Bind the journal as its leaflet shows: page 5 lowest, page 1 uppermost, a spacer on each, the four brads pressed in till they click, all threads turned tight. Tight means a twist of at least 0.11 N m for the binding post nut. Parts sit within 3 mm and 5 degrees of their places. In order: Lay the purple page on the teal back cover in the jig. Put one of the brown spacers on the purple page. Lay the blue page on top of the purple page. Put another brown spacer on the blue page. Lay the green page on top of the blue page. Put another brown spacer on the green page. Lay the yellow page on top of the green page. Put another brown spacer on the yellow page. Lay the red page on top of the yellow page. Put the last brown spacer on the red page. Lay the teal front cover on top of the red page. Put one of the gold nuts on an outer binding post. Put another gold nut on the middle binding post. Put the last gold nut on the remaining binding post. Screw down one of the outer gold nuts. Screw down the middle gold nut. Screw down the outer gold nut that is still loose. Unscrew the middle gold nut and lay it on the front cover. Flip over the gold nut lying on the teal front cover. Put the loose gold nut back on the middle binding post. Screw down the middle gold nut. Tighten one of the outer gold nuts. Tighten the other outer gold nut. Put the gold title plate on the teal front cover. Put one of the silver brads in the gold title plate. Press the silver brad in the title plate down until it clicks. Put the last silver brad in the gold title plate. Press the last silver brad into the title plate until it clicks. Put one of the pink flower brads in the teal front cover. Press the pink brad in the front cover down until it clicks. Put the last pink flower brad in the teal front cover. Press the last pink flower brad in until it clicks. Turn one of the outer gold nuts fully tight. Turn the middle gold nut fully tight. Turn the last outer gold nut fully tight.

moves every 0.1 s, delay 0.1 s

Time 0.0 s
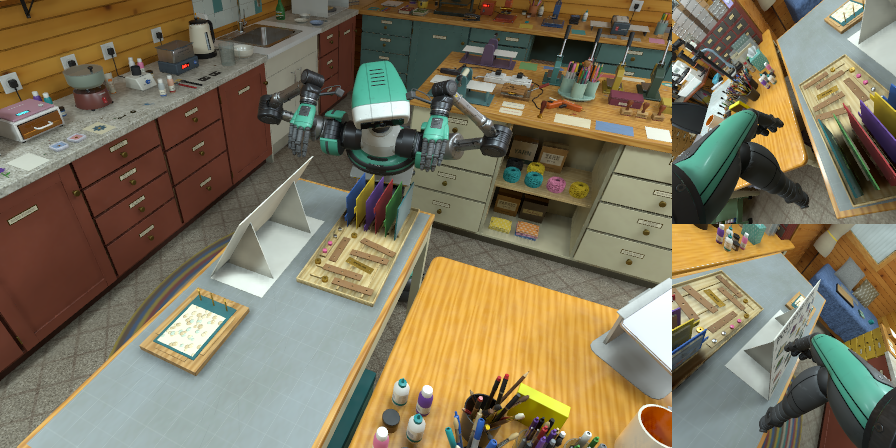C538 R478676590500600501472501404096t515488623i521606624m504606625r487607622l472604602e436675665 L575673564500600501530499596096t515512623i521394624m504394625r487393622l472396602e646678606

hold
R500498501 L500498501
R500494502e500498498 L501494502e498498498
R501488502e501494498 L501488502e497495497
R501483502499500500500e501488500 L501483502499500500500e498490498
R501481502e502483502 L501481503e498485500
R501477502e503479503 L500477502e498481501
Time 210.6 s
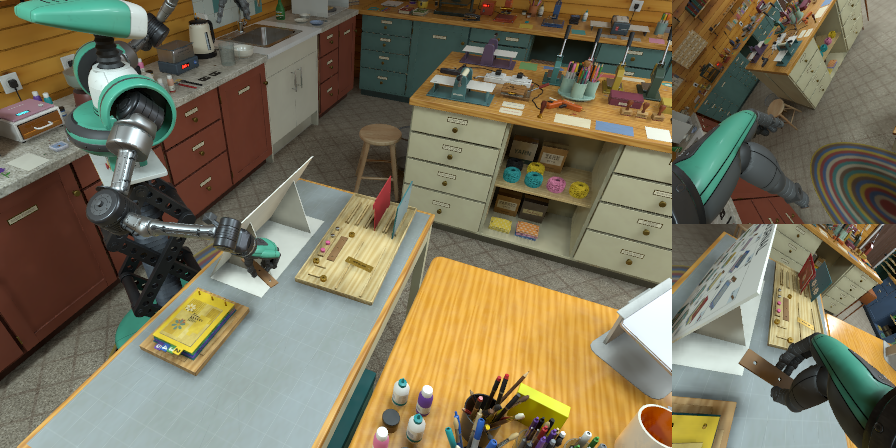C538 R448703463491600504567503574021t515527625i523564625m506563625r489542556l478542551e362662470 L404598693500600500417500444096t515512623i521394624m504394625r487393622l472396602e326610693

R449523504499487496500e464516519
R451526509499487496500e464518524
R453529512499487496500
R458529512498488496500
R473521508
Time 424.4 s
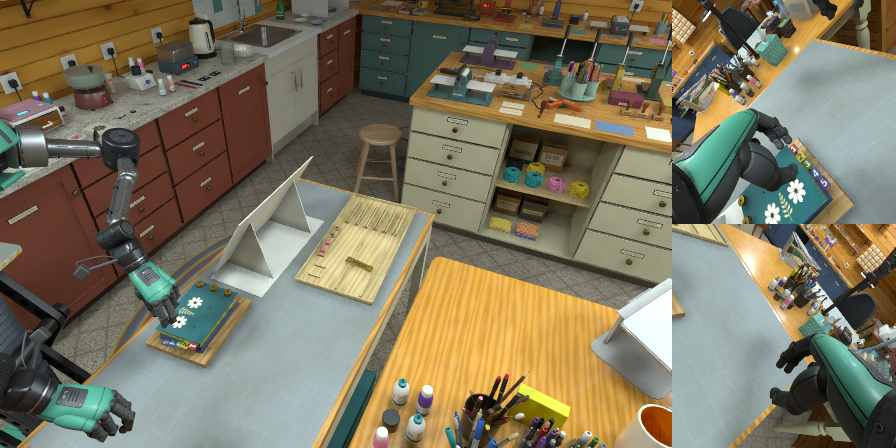C538 R398696355509600501599491510029t515525624i523569625m506569625r490541566l478539560e294670323 L395704423500600500419500559030t515476624i524431625m506431625r490459566l479461560e355645522

L509512540500493500500t500499500
L511515552500491500500
L510515552500492500500
L511515551500492500500
L511515550500492501500e482493522
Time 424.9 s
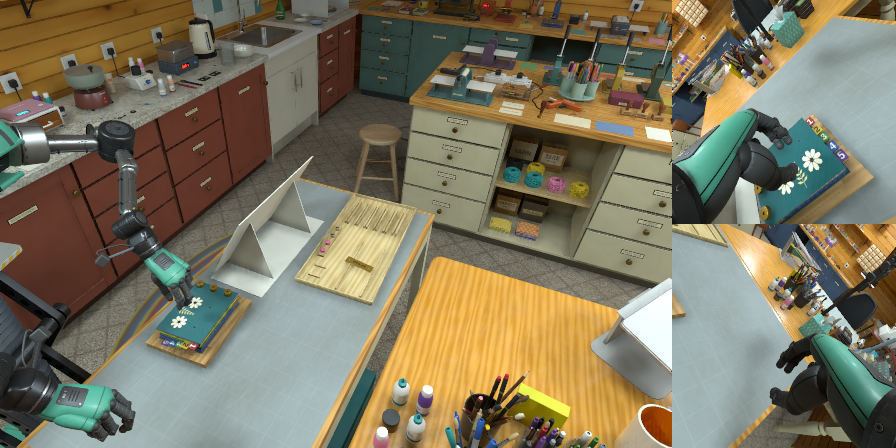C538 R398696355509600501599491510029t515525624i523569625m506569625r490541566l478539560e294670323 L398709443500600500413500550028t515475624i524432625m506431625r490459566l479461560e347645533

L511515549500491501500e483492520
L511515550500491500500
L510516551500491500500
L511514548500492500500
L508509531
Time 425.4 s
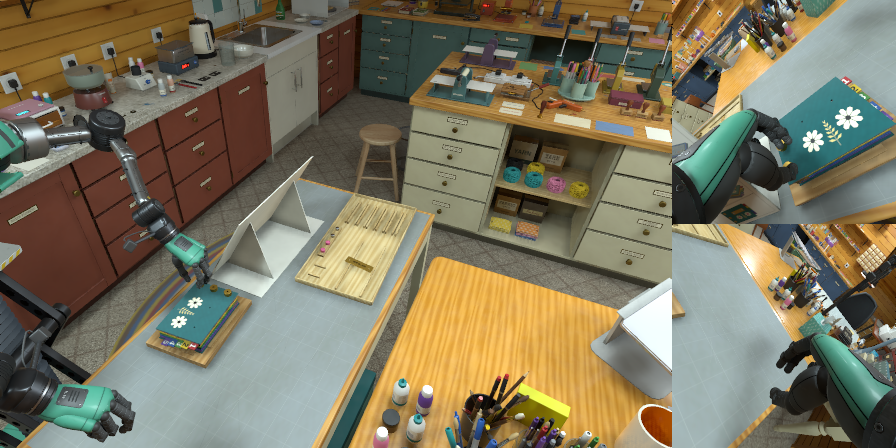C538 R398696355509600501599491510029t515525624i523569625m506569625r490541566l478539560e294670323 L403716467500600499407500536028t515475624i524432625m506431625r490459566l479461560e337641544

L504504512
L502502501501500500500
L501502500
hold
hold
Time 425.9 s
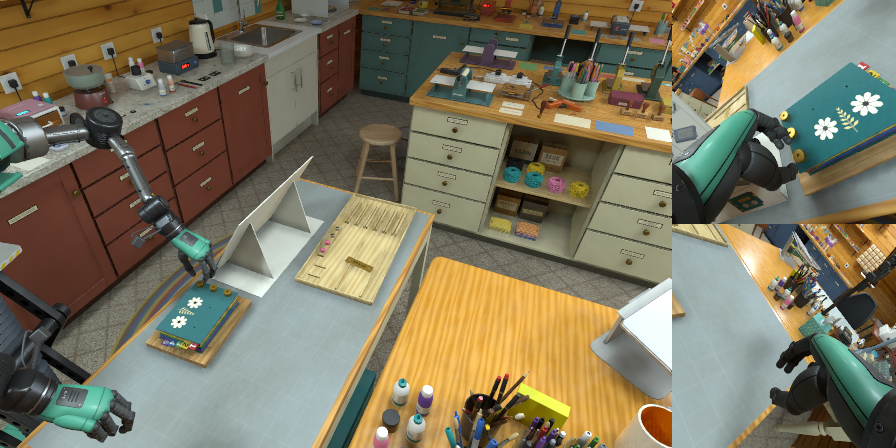C538 R398696355509600501599491510029t515525624i523569625m506569625r490541566l478539560e294670323 L404717472500600500406500533028t515475624i524432625m506431625r490459566l479461560e334641546

hold
hold
L503502501
hold
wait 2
R505507522501496497500t500501500i500497500m500497500
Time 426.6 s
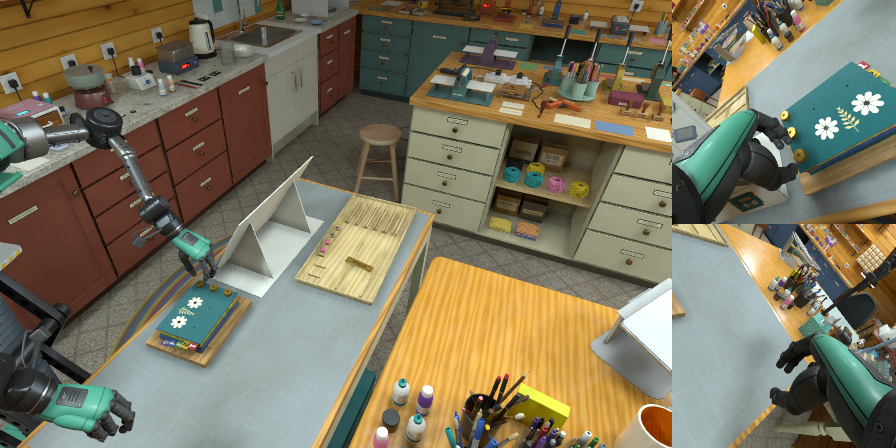C538 R398696355509600501599491510029t515525624i523569625m506569625r490541566l478539560e294670323 L404718472500600500406500533028t515475624i524432625m506431625r490459566l479461560e334641546

R508513542502492495500t500504500i500495500m500495500
R510518556502490494500i500495500m500495500
R510517555502490493500t500504500i500495500m500495500
R510518555502490493500t500503500i500495500m500495500
R509518554502490493500t499503501i500495500m500495500
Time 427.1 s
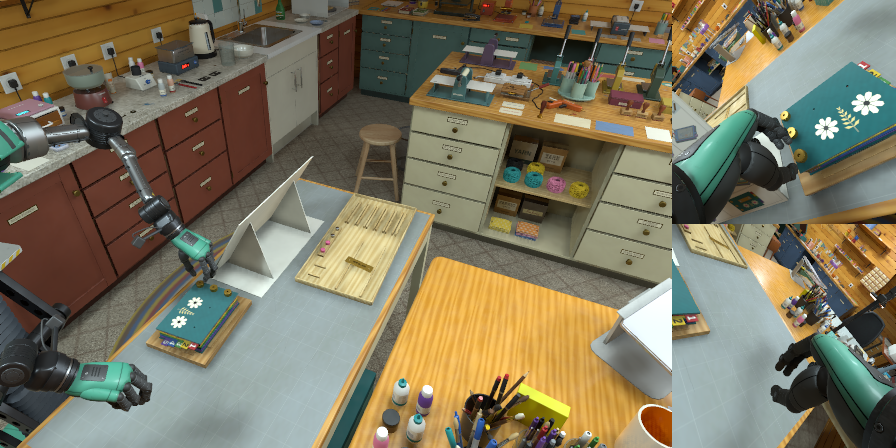C538 R401701373516599505596483521020t516529624i523563626m506563626r490541566l478539560e297676330 L404718472500600500406500533028t515475624i524432625m506431625r490459566l479461560e334641546

R509518554503490493500t499503501i500494500m500494500
R509517554503490493500t500504500
R510517554503490493500t500506500
R510517554502490493500t500505499i500498499m500498499
R510518554502491493500t501508497i500496498m500496498r500500498l501500499
